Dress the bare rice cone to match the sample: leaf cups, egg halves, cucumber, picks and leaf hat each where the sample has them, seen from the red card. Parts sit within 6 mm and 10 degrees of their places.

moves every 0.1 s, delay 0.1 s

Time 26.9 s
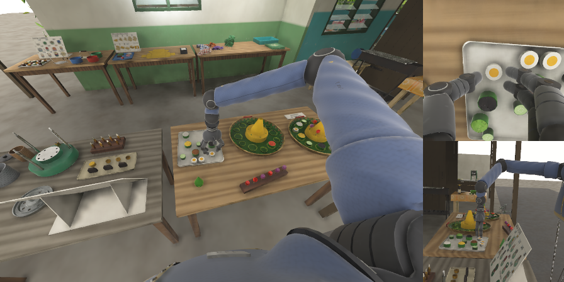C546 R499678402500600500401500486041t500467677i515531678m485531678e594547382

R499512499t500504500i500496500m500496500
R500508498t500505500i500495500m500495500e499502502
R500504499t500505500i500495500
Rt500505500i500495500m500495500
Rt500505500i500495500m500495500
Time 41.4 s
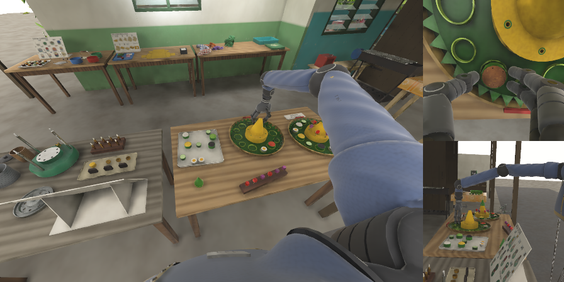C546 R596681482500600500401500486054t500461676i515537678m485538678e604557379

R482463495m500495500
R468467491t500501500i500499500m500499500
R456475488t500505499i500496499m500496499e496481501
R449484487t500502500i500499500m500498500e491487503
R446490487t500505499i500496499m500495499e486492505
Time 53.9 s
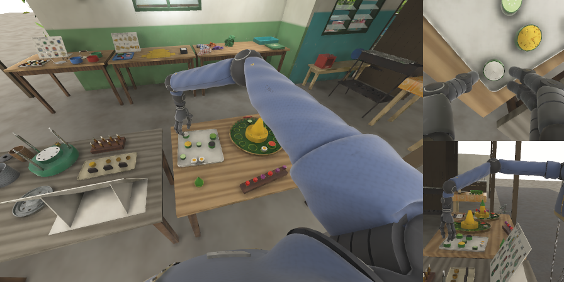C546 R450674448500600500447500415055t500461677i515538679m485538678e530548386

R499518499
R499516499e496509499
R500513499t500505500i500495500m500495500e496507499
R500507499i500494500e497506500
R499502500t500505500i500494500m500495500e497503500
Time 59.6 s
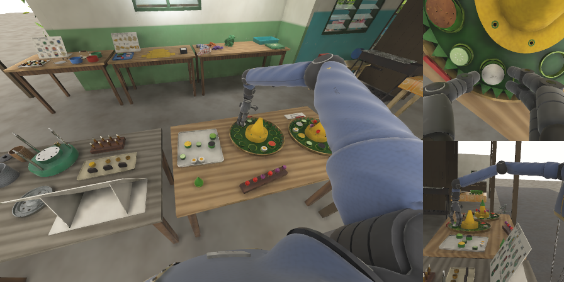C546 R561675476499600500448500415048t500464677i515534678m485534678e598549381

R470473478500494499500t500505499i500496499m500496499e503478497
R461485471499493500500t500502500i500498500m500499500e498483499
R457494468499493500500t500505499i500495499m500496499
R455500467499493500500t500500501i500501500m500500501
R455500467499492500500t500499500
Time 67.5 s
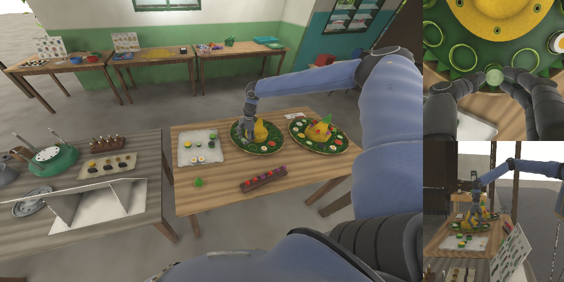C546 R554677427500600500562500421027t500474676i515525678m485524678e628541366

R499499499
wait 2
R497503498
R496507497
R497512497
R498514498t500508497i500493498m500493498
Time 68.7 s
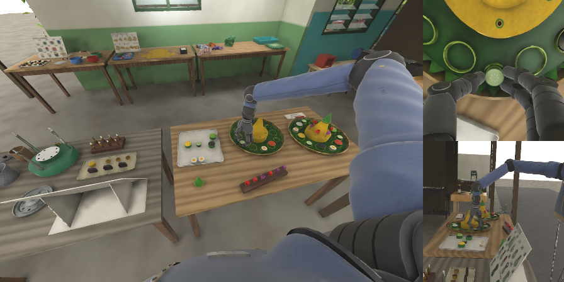C546 R553682427500600500562500421031t500472677i515527678m485525678e627544368

Rt500496500i500505500m500505500
Ri500502500
R500498499i500501500
R500491499
R497483499t500496500i500504500m500504500
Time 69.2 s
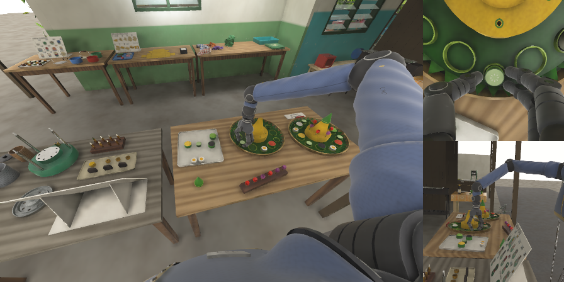C546 R553682427500600500562500421040t500468677i515531678m485531678e627544367

R486479499t500493500i500507500m500507500
R474480498
R460488497e474491514
R450495497t500498500
R445498497
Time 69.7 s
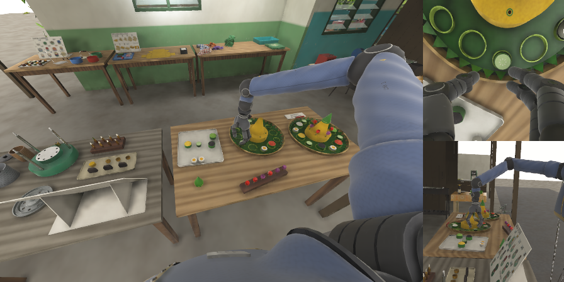C546 R543673426500600500562500421053t500461677i515537678m485537678e622540370

R445499496
R445501496
R445501496e457502517
R449500496
R454500496
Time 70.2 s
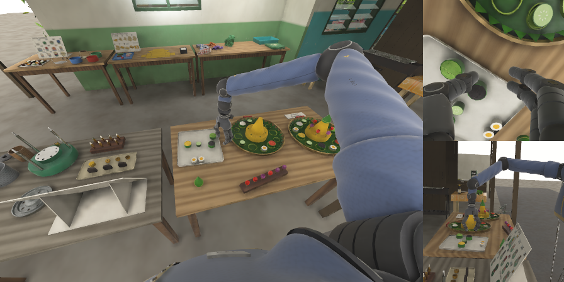C546 R514673425500600500562500421055t500461677i515538678m485538678e600540380

R465501497
R476500498
R488500498
hold
hold
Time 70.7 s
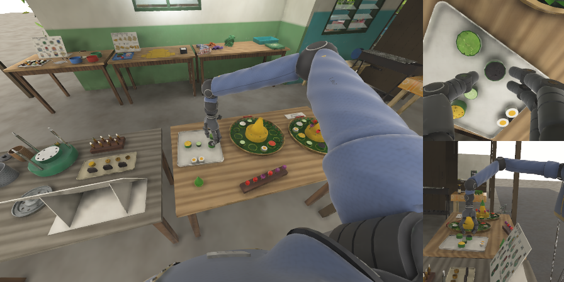C546 R498673424500600500562500421055t500461677i515538678m485538678e587542384

hold
R500506498
R500513497
R500519497
R500519498
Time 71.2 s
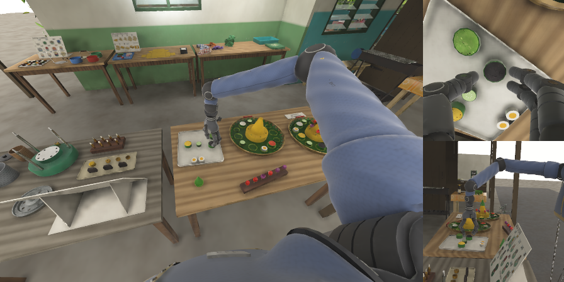C546 R498677424500600500562500421055t500461677i515538678m485538678e587545384

R500518498
R500514499t500504500i500496500m500496500e497507501
R499508499t500505500m500495500e496501501
R499503499t500505500i500495500m500495500e498501500
Rt500505500i500495500m500495500
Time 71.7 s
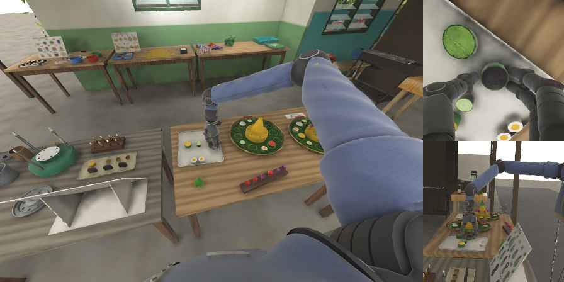C546 R498684423500600500562500421048t500464677i515535678m485534678e586548385

Rt500501500i500500501m500495500
Ri500501500m500495500
Rt500505499i500497499m500498499
Rt500510497i500493498m500495498
Rt500514497i500490498m500492498
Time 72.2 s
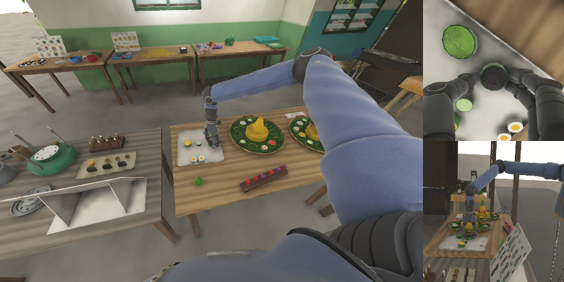C546 R498682423500600500562500421045t500465677i515534678m485531678e586546385

R500496499t500512497m500491498
R500489499e499490500
R506481498t500511497i500490498m500491498e506485498
R516475497
R531479496
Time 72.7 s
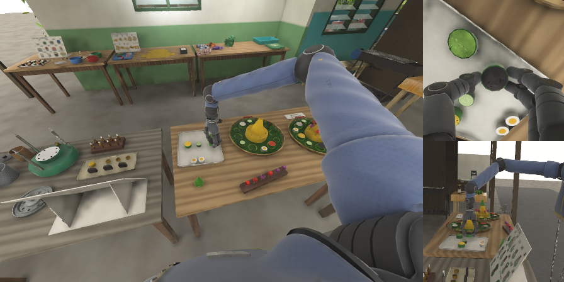C546 R500679423500600500562500421042t500467676i515533678m485531678e587544384

R542481497
R548489496
R550493496
R551497495e541495482
R551499495e539494481
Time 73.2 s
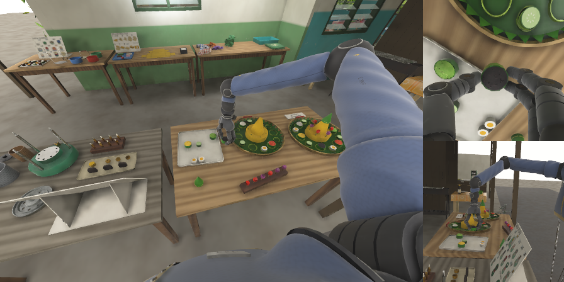C546 R526671421500600500562501421042t500467676i515533678m485531678e612538375

R550499495
R551500495500500499500
R551501495
R551502495
R548504496e532500478
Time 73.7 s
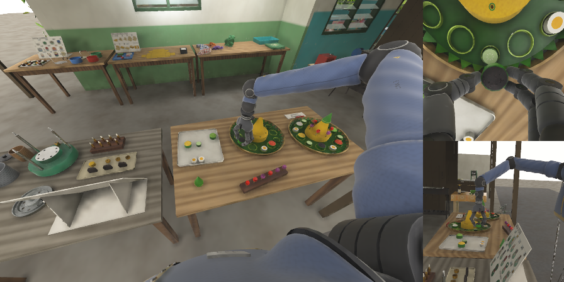C546 R551671419500600500562500422042t500467676i515533678m485531678e629538366

R543506496
R533508497
R522510497
R511508499
R503504499
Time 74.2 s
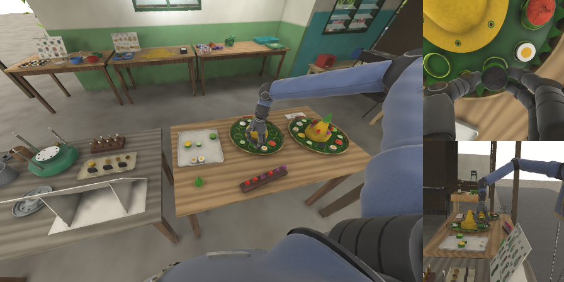C546 R569675418500600500562500422042t500467676i515533678m485531678e642540356

hold
hold
hold
R498504499
R498508499
R498513499
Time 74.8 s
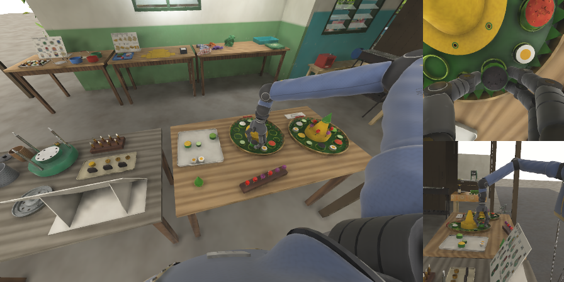C546 R569676418500600500562500421042t500467676i515533678m485531678e642540356

R499515499t500508498i500493499m500493499
R499512499t500503500i500498500m500498500
R500506499t500499500i500501500m500501500
Rt500498500i500502500m500502500
Rt500497500i500503500m500503500
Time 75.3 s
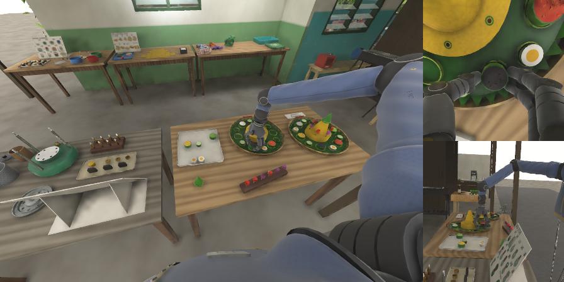C546 R569682418500600500562500421045t500466677i515534678m485532678e641543358

Rt500496500i500504500m500504500
Rt500496500i500504500m500505500
Ri500502500
R499498499
R499491499
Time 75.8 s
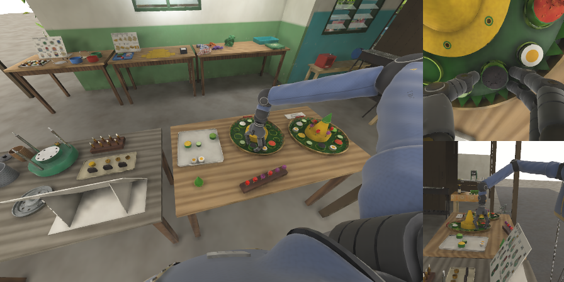C546 R569682418500600500562500421054t500461677i515538678m485537678e641543357

R498482499t500504500i500495500m500495500e503490497
R492471497500502500500t500505500e502484497
R484465494500503500500t500505500i500495500m500495500e497482500
R471468491500505500500t500502500i500499500m500499500
R459475487500506500500t500505499i500496499m500496499
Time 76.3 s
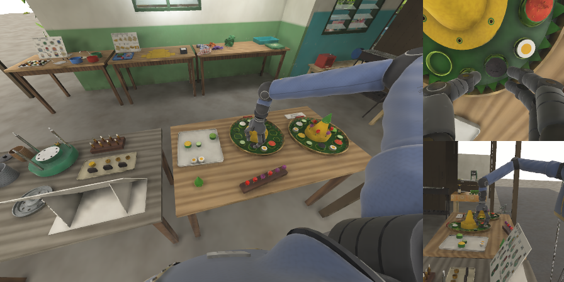C546 R566671417500600501560501420046t500465677i515534678m485533678e642538356

R452484485499507499500t500502500i500498500m500498500
R448490484499507499500t500506499i500495499m500495499e471496521
R448496484499507500500t500499500i500499500m500499500e469497521
R448498484500507500500e467498521
R448500484500507500500m500501501e465500521
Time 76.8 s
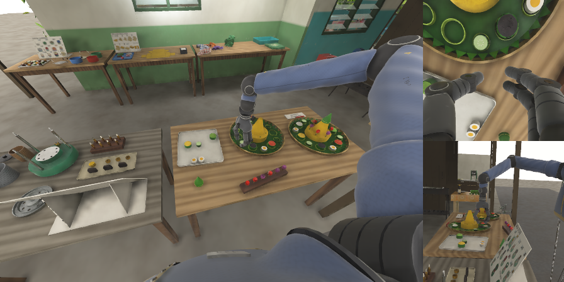C546 R542663410500600500550500413037t500470676i515530678m485530678e629534365

R447500484500507500500e465500520
R448500484500507501500m500501500e463503519
R448500483500507501500e462503518
R447500484500507500500
R448501484500507500500
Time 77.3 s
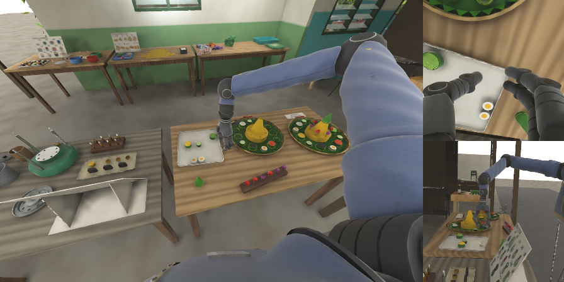C546 R514663402500600500538500407040t500468676i515530678m485531678e609535376

R448502484500507500500
R448502484500507501500e455506514
R448505484500507501500e453506513
R450509484500507500500e455507511
R455515486500507500500
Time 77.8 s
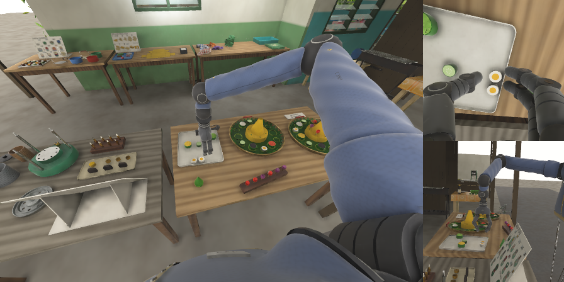C546 R487665394500600500525500403041t500467676i515530678m485531678e585538384

R463518488501506501500
R476518493501505501500
R489518495500504500500
R496511498
hold
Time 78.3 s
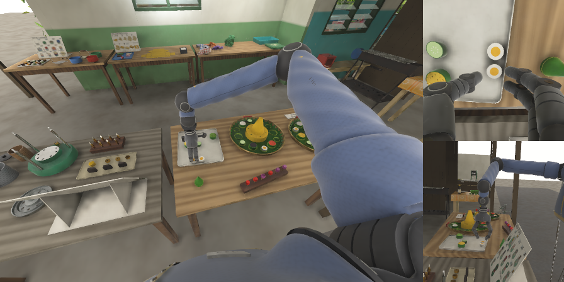C546 R471672389501600500515500401041t500467676i515530678m485531678e569544387

R500500499501500501500
hold
hold
R498506499
R498511499
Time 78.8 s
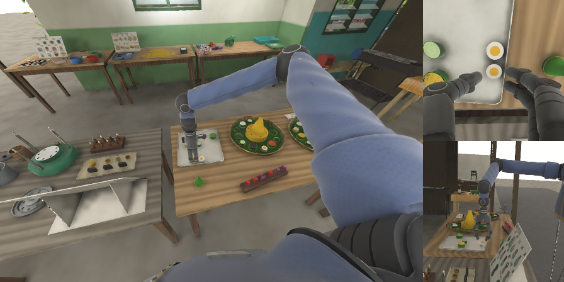C546 R471673389500600501514501401041t500467676i515530678m485531678e569545387

R498516499
R499517499
R500514498
R500508500t500503500i500498500m500497500
R499504506t500502500m500498500
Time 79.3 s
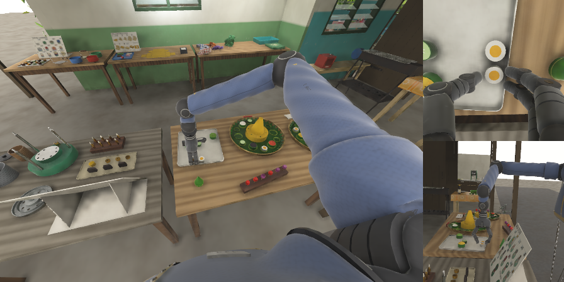C546 R470680389500600500514500401041t500467676i515530678m485531678e568550388

R497502512m500498500
R497500513t500502500i500498500m500498500e495498500
R498500511t500506499i500495499m500495499e495496500
R499502506t500509497i500493498m500493498
R499504501500500500500t500502500i500498500m500498500
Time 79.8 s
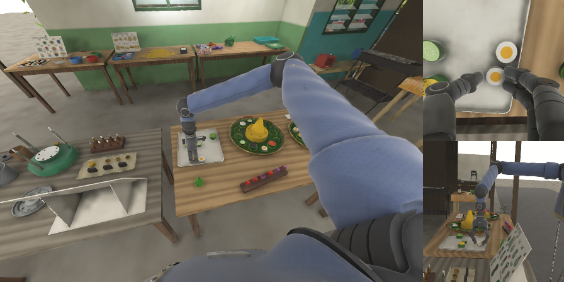C546 R470682395500600500514500401034t500471676i515527678m485528678e566550388

Rt500497501i500502501m500501501
R499502499t500501501i500500501m500499501
Rt500503500i500498500m500498500
Rt500505499i500496499m500496499
R499501499t500506499i500495499m500495499
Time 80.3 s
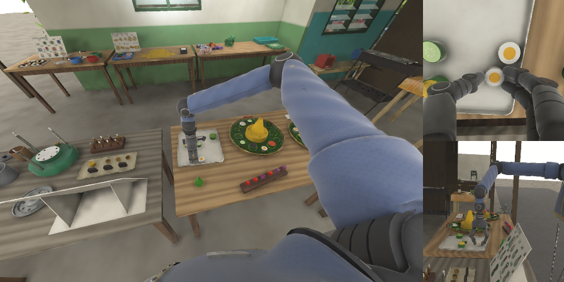C546 R469683395500600500514500401029t500474676i515526678m485526678e566551388

Rt500506498m500494498
Rt500507498i500494499
Rt500508497i500493498m500493498
R499499498t500509497
R499491499i500492498m500492498
R501481501
R508470508t500510497i500491498
R518466516
R528471526
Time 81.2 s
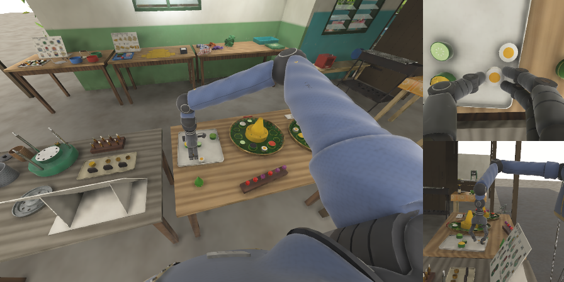C546 R472674398500600501514501401028t500474676i515525678m485525678e572544387

R535479534e529483494
R539488538e528489494
R539493539e526493494
R540498539e525496494
R540499540e523498494
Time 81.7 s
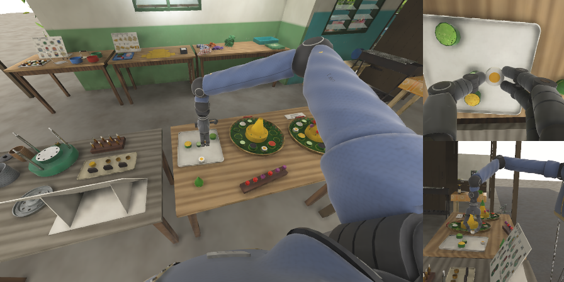C546 R489665415500600500514500401028t500474676i515525678m485525678e584539384

R540499539e519500495
R541500539e518500495
R540500539e514500496
R540500539e513500496
R541500539e510501497
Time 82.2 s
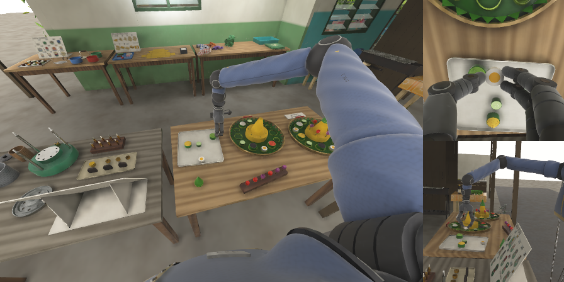C546 R511665436500600500514500401028t500474676i515525678m485524678e594538382

R541500538e507502498
R541500537e506501498
R542500536e504503499
R544499535e504503499
R545500534e501503500
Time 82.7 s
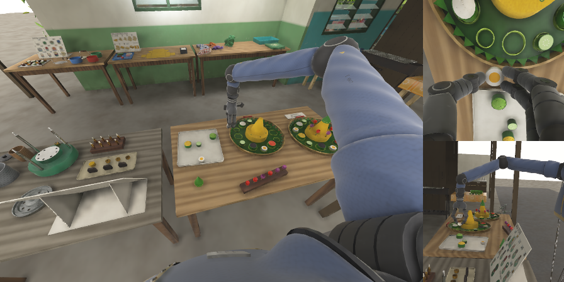C546 R536665459500600500514500401027t500474676i515525678m485524678e599538380

R546500532
R547499531
R549499527
R551500524
R553500518
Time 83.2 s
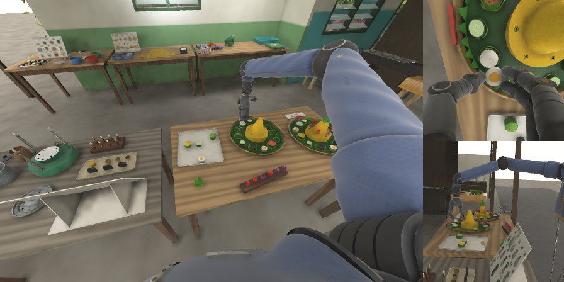C546 R559665474500600500514500401027t500474676i515524678m485524678e600540380

R555499513
R555499503
R555500494
R555503487500500500500e534507486
R553506485
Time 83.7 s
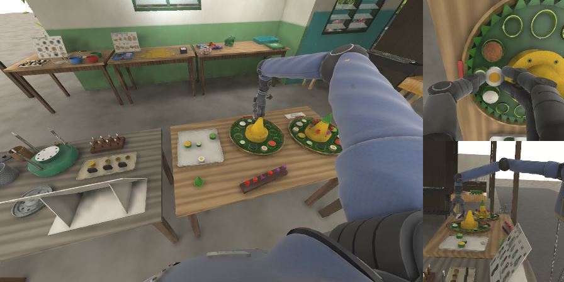C546 R588665479500600500514500401027t500474676i515524678m485524678e608542377

R549514486
R539520488
R524522491
R511519495
R502511498
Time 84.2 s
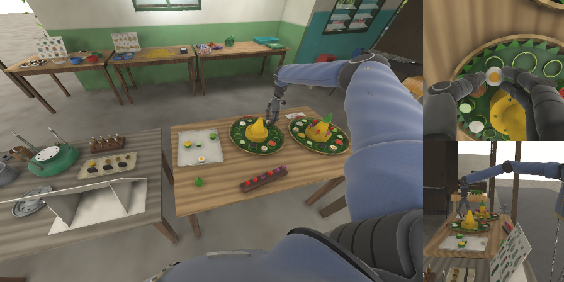C546 R611674473500600500514500401027t500474676i515524678m485524678e621549371

hold
hold
hold
hold
hold
R500503500
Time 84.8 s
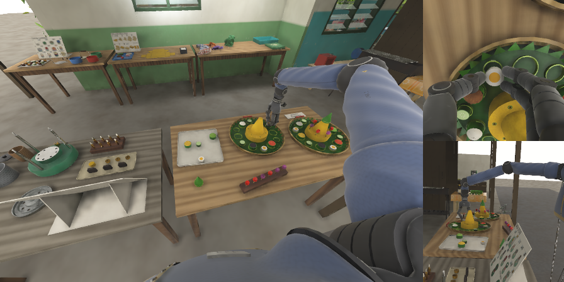C546 R612676473500600500514500401027t500474676i515524678m485524678e621549371

R500507502
R500512501e495517504
R499514500t500508498i500494498m500495499e496519503
R500511498t500503499i500498499m500498499
R499504499t500499500i500501500m500501500
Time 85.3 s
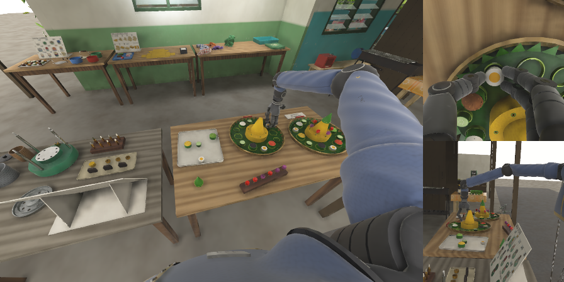C546 R612682474500600500514500401028t500474676i515525678m485525678e620555372

Rt500498500i500502500m500502500
Rt500496500i500503500m500503500
R499501499t500496500i500504500m500504500
hold
R499498498t500498500
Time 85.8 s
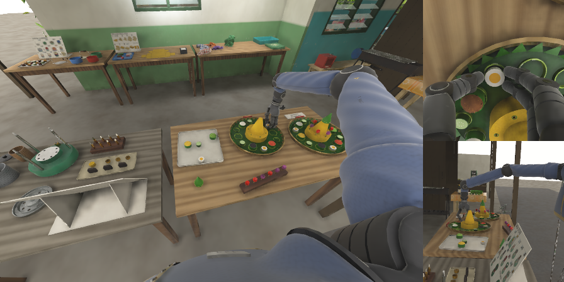C546 R612682474500600500514500401036t500470676i515529678m485529678e620556372

R499490498
R498481499t500495500i500505500m500505500
R490472503t500492500i500508500m500508500
R480469508
R466475514
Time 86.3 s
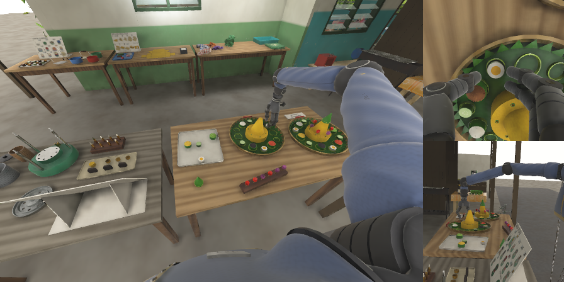C546 R609674475500600500514500401049t500464676i515535678m485535678e621552371

R455485518
R449493519
R447497517
R445499509
R444499500
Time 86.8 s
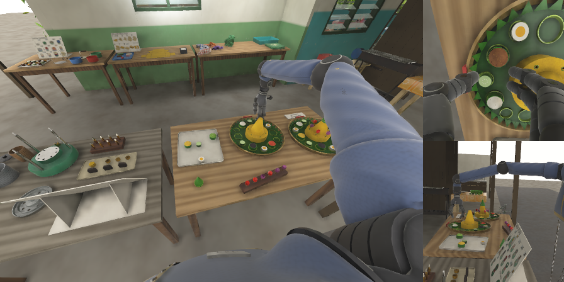C546 R585668484500600500514500401054t500461676i515538678m485538678e603550379

R445499492
R446500487e488495504
R446500482
R447499478
R449499474
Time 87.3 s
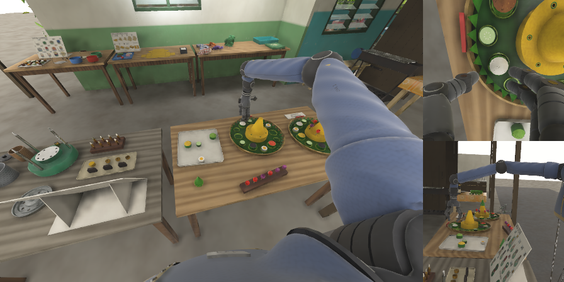C546 R553667477500600500514500401054t500461676i515538678m485538678e595548382

R451500472
R452500471
R452500470
R451500469
R452500469e488498504
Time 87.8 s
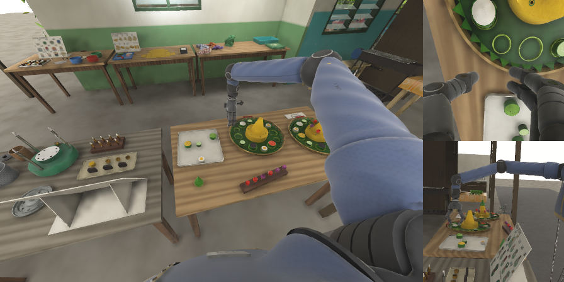C546 R530667464500600501514501401054t500461676i515538678m485538678e594547382

R452502469
R453503470
R457509471500500500500
R461507476
R472511481
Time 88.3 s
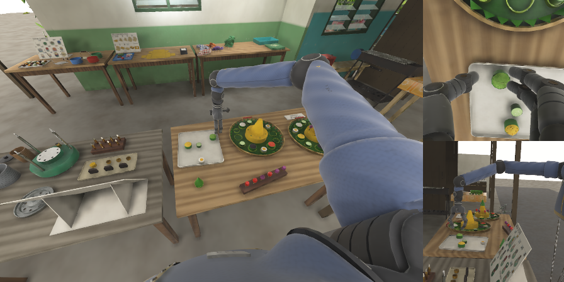C546 R506672449500600501514501401054t500461676i515538678m485538678e586551384

R484512489
R493508494
R497502498
hold
R499500499
R499501499
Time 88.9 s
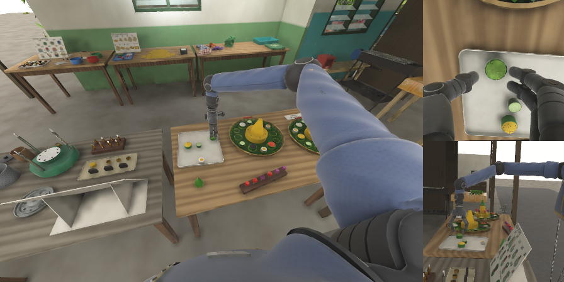C546 R500676445500600501514500401054t500461676i515538678m485538678e582554385

R501505497
R503510496
R503515497
R501518498
R499516498
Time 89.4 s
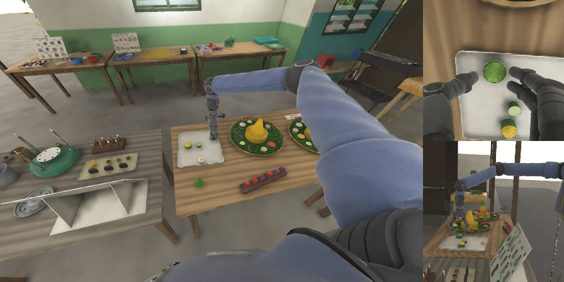C546 R501680445500600500514500401054t500461676i515538678m485538678e583557385

R499512499t500503500i500496500m500496500
R499507499t500504500i500495500m500495500
R500504499
Rt500504500i500495500m500495500
Rt500504500i500500501m500495500
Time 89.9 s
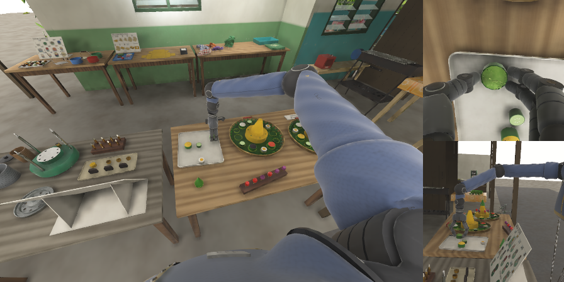C546 R501685444500600500514500401047t500464676i515534678m485534678e582559385

Rt500499500i500501500
Rt500502500i500498500m500499500
R499499499t500507498i500494498m500496498
R499492499500501500500t500512497i500490498m500493498
R501482498t500512497m500492498
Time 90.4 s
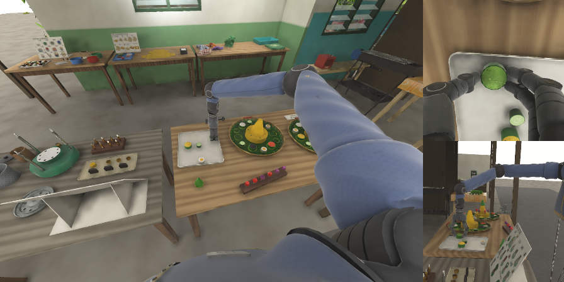C546 R501685444500600500514500401044t500466676i515533678m485532678e582559385

R509471495500501500500i500491498m500491498
R518466491500501500500i500491498
R531469486500502500500
R541478481e540472487
R547486479499502499500
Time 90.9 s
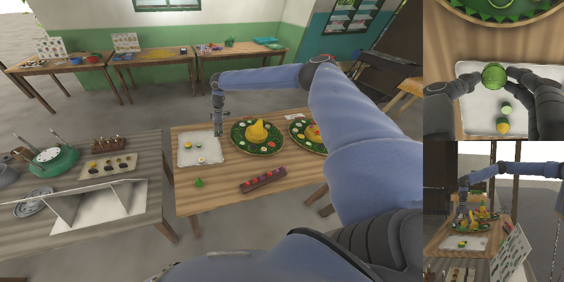C546 R510670440500600501511501401042t500467676i515532678m485531678e593552383

R548491478
R550495478499502500500
R550498478499502500500
R549499478499502500500e544499477
R548500478e541497476
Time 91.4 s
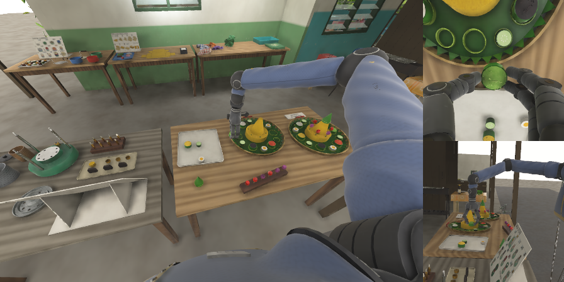C546 R537665429500600501508501400042t500467676i515532678m485531678e618543372

R550500479500502500500
R551500480
R551499484499502499500
R551500487499502499500
R552500492e534501471
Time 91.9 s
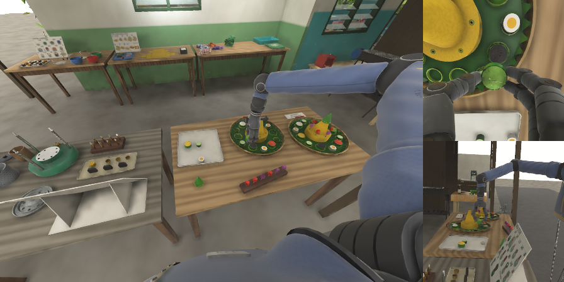C546 R563665420500600500505500400042t500467676i515532678m485531678e641543358

R554500496500502500500e530499472
R552500504
R550500512500502500500
R546499522
R541499530500502499500
